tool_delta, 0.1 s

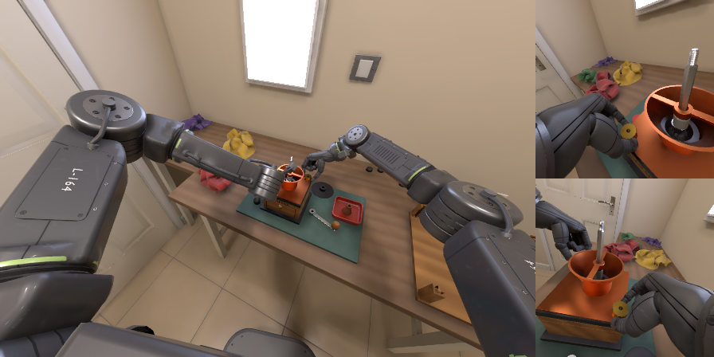R 145 446 460, -29 90 -32, -74 0 67, 13, tips 13 21 104, 13 56 105, 5 36 62, -8 33 55, -18 33 50. L 2 444 409, 33 90 28, 64 0 -77, 12, tips 13 -22 104, 13 -56 105, 6 -36 62, -8 -34 55, -18 -33 49. Base. Camera 573, 0 70 71, 100 0 0

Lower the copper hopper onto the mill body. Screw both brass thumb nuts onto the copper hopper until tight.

R500499500492500517487t501516496i502487497m500500497r500500498l500500499 L500500500492500516488t501486497i502512497m500500498r500500498l501500498 B500500500
